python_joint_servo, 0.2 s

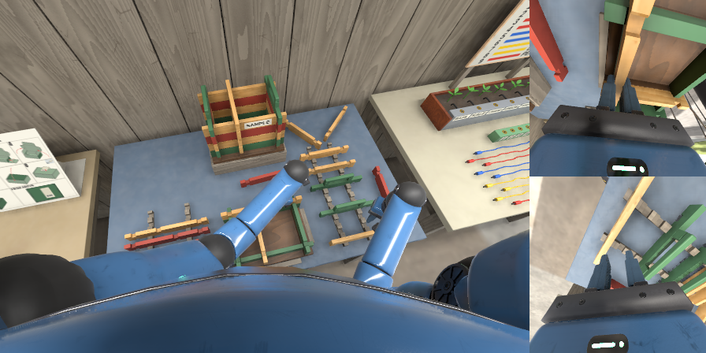R joints 32 -6 106 0 -100 1, 349 -384 116, 0 0 -100, 55 84 0, 29. L joints -41 18 72 -11 -105 143, 416 -22 104, -7 31 -95, -97 -23 0, 14. Torso joints 800. Base. Head 0 62. Camera 95 0 927, 47 0 -88, 0 -100 0
right.servo_j([0.558, -0.106, 1.856, -0.004, -1.752, 0.020])
right.gripper.move(0.029)
left.servo_j([-0.715, 0.319, 1.259, -0.192, -1.836, 2.491])
left.gripper.move(0.014)
torso.move(0.800)
base.move(0.000, 0.000, 0.000)
head.move(0.001, 1.082)

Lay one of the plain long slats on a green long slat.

left.servo_j([-0.715, 0.321, 1.247, -0.191, -1.825, 2.493])
left.gripper.move(0.000)
